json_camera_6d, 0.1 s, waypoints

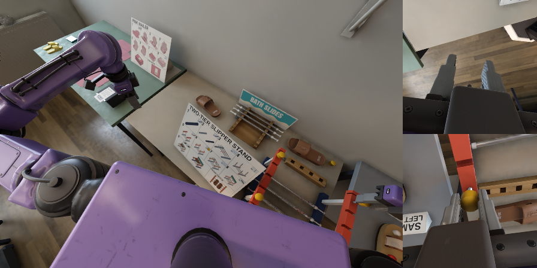R 586 243 476, 0 45 89, -79 -54 28, 26. L -266 -132 544, 0 45 89, 39 82 -42, 40. Base. Head 17 63. Camera 750, 0 -45 -89
{"right": {"position": [0.586, 0.243, 0.476], "rotation": [-0.611, 0.707, -0.356, -0.792, -0.544, 0.277], "gripper": 0.026}, "left": {"position": [-0.266, -0.132, 0.544], "rotation": [0.920, -0.349, 0.177, 0.391, 0.820, -0.417], "gripper": 0.040}, "base": [0.000, 0.000, 0.000], "head": [0.300, 1.100]}

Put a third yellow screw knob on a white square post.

{"right": {"position": [0.587, 0.251, 0.494], "rotation": [-0.601, 0.714, -0.360, -0.799, -0.535, 0.275], "gripper": 0.012}, "left": {"position": [-0.267, -0.132, 0.544], "rotation": [0.920, -0.348, 0.180, 0.392, 0.820, -0.417], "gripper": 0.040}, "base": [0.000, 0.000, 0.000], "head": [0.297, 1.099]}
